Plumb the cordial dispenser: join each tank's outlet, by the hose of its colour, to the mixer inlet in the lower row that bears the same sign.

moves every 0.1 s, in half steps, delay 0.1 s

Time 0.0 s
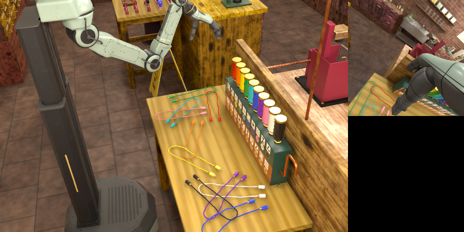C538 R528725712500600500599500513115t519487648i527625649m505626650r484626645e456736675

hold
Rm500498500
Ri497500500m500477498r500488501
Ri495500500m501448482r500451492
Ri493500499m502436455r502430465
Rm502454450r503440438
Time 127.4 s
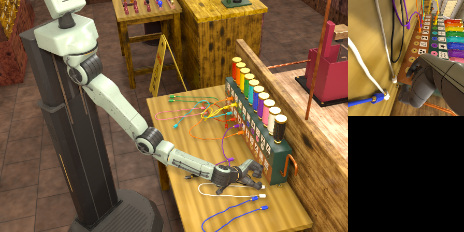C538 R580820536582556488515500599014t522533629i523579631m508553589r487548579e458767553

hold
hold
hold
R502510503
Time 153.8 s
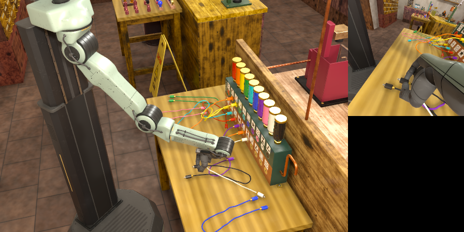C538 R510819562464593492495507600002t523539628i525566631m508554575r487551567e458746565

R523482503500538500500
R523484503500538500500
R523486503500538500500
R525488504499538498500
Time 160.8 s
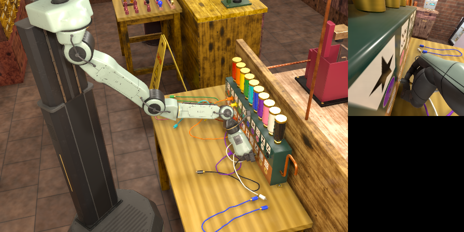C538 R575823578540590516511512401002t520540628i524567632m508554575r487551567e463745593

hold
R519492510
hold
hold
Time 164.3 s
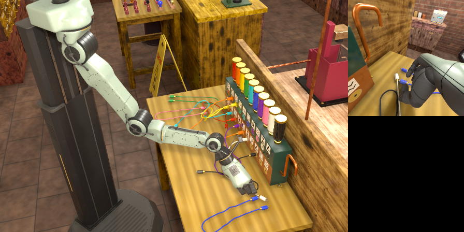C538 R564818524540590515531502405013t522534629i523579630m508553590r486548580e447755570

R498522501
R498508501
hold
hold
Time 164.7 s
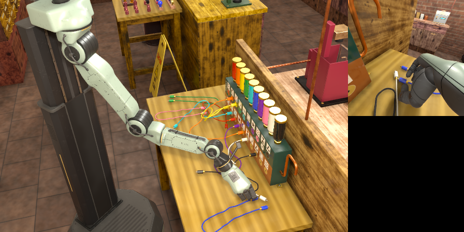C538 R564823523541590515534500406013t522534629i523579630m508553590r486548580e447755570

hold
R511510491
R520520482498500501500
R520524482
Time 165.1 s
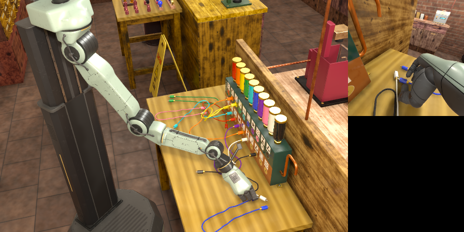C538 R565824522541590515534500406013t522534629i523579630m508553590r486548580e449754569

R512526489
R506524494
R502522499t500502500i500498500
R498520501t500505500i500495500
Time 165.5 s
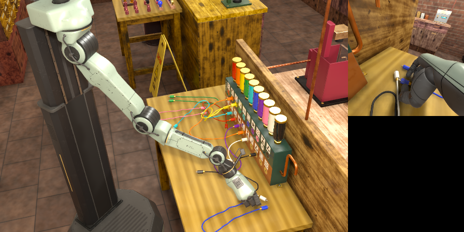C538 R568830519541590515534500406013t522534629i523579630m508553590r486548580e455748566

R498514501
R500508500i501495500
Ri501495500
Ri501495500
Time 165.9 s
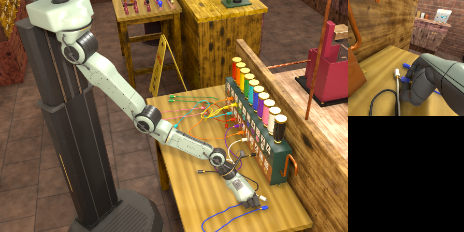C538 R568832520541590514534500406006t523538628i524573631m508553590r486548580e457747565

Rt499502500i500495500
Rt500498500i500499500
Rt500506497i501493496m500500498r500501498
Rt502514493i503486491m500499496r501500496
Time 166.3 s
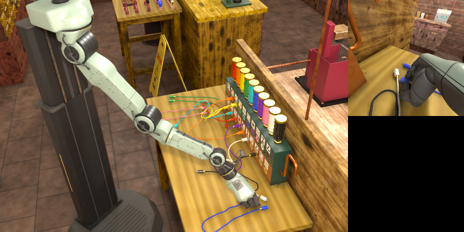C538 R568832519541590514534500406004t523538628i524570631m508553590r486548580e457747565

Rt502520490i504482488
Ri504483490m500500496r500500496
Rt502520491i504482490m500500496r500500497
Rm500500496r500500497
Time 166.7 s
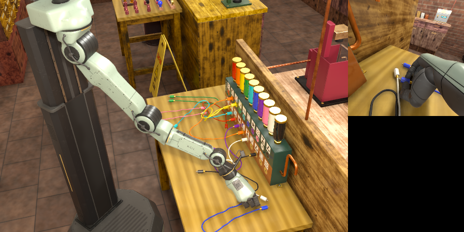C538 R568832519541590514534500406001t523540627i525568629m508552585r487548575e457747565

Rm500500496r500501497
R497500499m500500496r500501497
R498482501
R499460503t502518491i504483490m500500497r500501497
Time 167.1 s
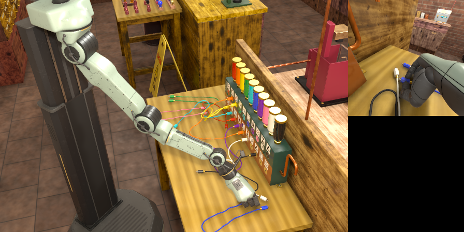C538 R568832519540590514534500406001t522541627i525568630m508552579r487549571e457747566

R499438510502502499500t502514494i503487493m500501497r500501497
R496428521503504501500t501510496i502490495m500501497r500501497
R492424539505504502500t501512495i502488494m500501498r500501498
R491428558506506503500t502515493i501486492m500501499r500502499
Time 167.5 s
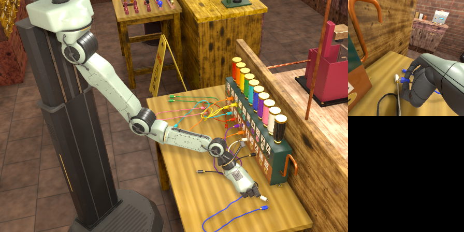C538 R567818523541590515532501405001t522540628i526568630m508553576r487551567e451752569

R490446577506506503500t503517492i503484491
R490466588508506502500t504519490i504482489
R495492592509508504500t504520490
R500512594509508504500
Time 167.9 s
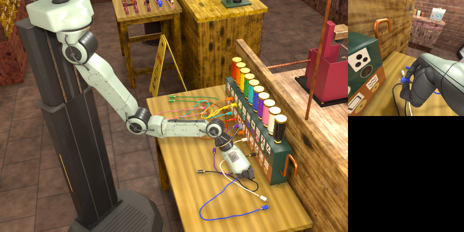C538 R564808540540590517527507404001t522541628i525568630m508554575r487552567e446757576

R513532589508506502500
R523546581508506502500
R531550563508506502500
R532552541508506502500
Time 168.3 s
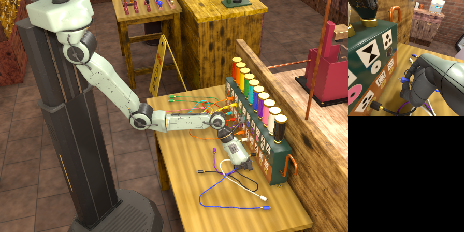C538 R568815559539590521521513403001t522541628i525568630m508554575r487552567e448756583

R530540525508506502500
R521526513505504502500
R512514505503502501500
R504506500
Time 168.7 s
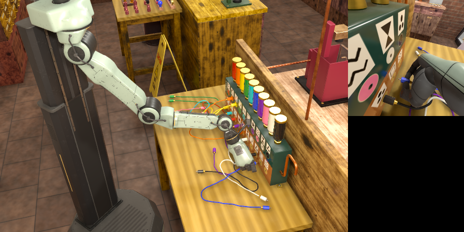C538 R573824564539589523517518403001t522541628i525568630m508554575r487552567e458749585

R502500499t503518491i504483490
R500500500t503514493i503486492m500501499
Rt502510496i502490495r499500499
Rt502508497i501492496
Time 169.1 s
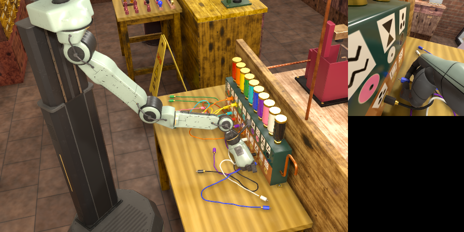C538 R574824564539589523517518403002t522540628i525568630m508554575r487552567e459748585

hold
Rm500499501r500500501
hold
R507498501500504500500
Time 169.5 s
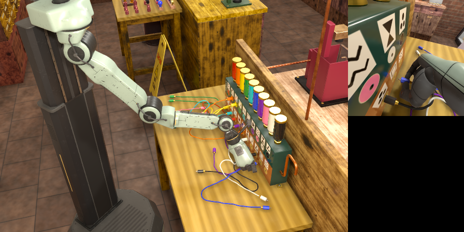C538 R574824564539589523517518403002t522540628i524569630m508554575r486552566e459748585

R514494504499508503500
R516494505499508503500
R511498503
R508498502
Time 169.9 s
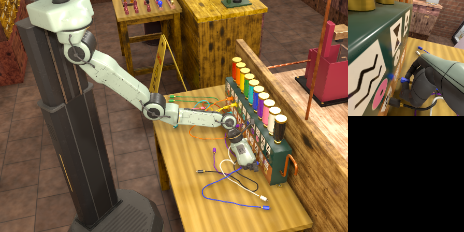C538 R577823565539590521512518402002t522540628i524569630m508554575r486552567e464745585

R507498501
R507498501501500497500
R508500502502502495500t502511495i502490494
R508500502502504495500t503513494i503488493
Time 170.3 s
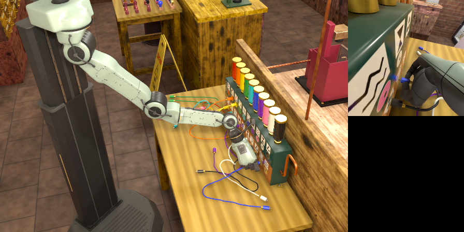C538 R578823565540589521512518402002t522540628i524569630m508554575r486552567e465743585

R509498504502504495500t504515493i503486492
R510498506500504496500t504517492i503484491
R512498505500502496500t504518491i502482490
R515496506500502496500t505519490i503481489
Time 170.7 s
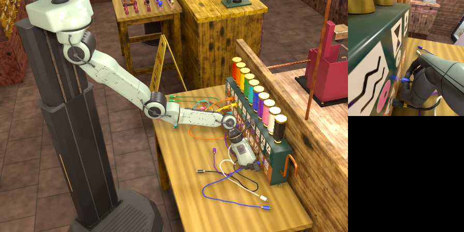C538 R578823565544588521509518402001t521541627i525569630m508554575r486552567e465744586

R517498506501502497500i504482489
R520496507501502497500
R520496507500502496500
R520496507t504519491i504481489
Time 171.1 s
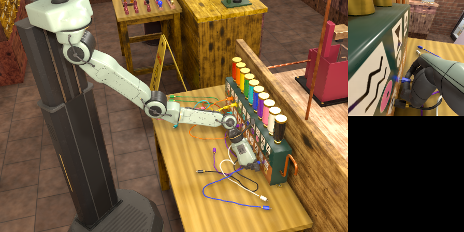C538 R579823565546587520508519402001t520541627i525569629m508554575r486552567e466743586

hold
R520494507
hold
R516496507500498500500
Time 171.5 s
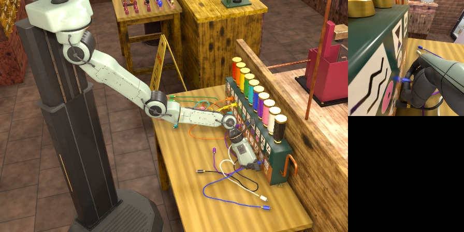C538 R580823565547586520507519402001t519541627i525569629m508554575r486552567e466743586

hold
hold
hold
R510494506
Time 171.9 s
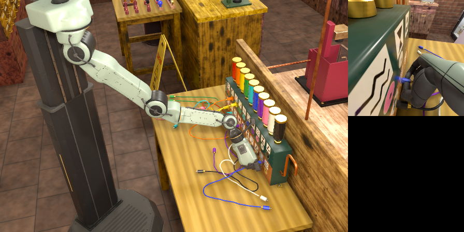C538 R580823565547586520508519402001t519541627i525569629m508554575r486552567e466742586

R513494507
R520494507
R521494509
R520494507
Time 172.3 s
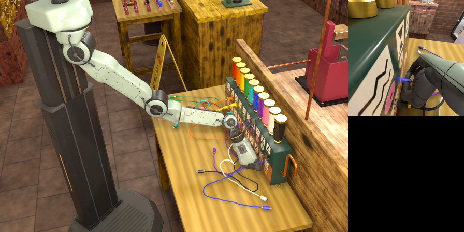C538 R580823565547586520507519402001t519541627i525569629m508554575r486552567e467742586

hold
hold
R513496507
R505498504
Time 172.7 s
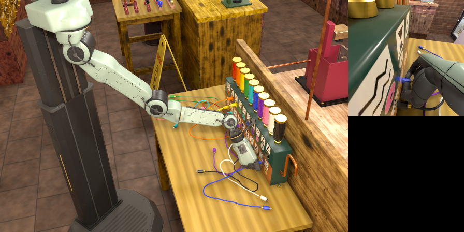C538 R580823565547586520507519402001t519541627i525569629m508554575r486552567e467741586

R498498501
R493498499
R492500498
hold
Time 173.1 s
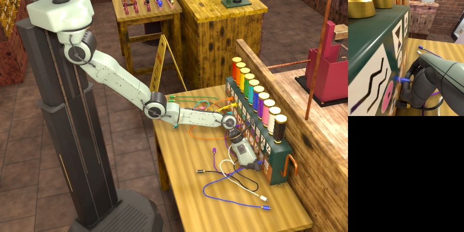C538 R580823565547586520508519402001t521541628i525568630m508554575r486552567e464744586

hold
Rt502510495i502490495
R496500500t499500500i500499500
Rt500499500i500501500
R496500500
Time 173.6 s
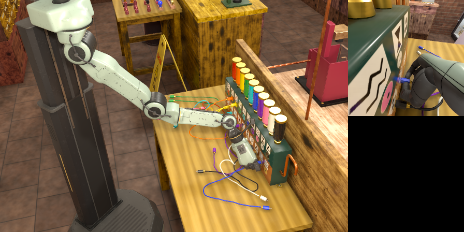C538 R580823565547586520508518402003t521539628i525569631m508554575r486552567e464744586

Rt500500499i500500499
Rt500499499i500500499
Rt500495500i499505499m500500501r500500501
Rt501494501i499508500m500499506r500498505
Rt501497500m500498509r501497508
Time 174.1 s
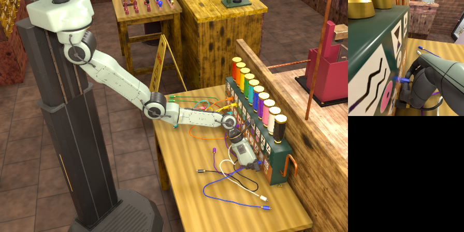C538 R579823565547586520508518402007t521537628i524572630m508554575r486552567e464744586

R496488500t501501500i500503500m500499510r501497508
R487468501m500500507r500499506
R474456510t501500500i500501500m500501505r500499505
R463454523t500499500m500500503
